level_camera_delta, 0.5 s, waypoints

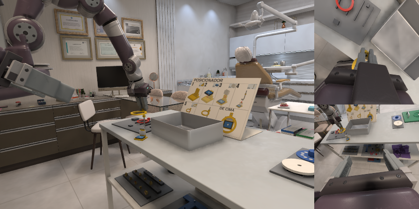R -198 29 358, 54 50 68, 77 4 -64, 94. L -73 175 923, 16 93 33, 90 0 -43, 13. Base. Camera 320, -1 17 98, 100 4 0

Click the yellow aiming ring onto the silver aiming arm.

R500500500500500500500 L498528498502501500487 B500500500
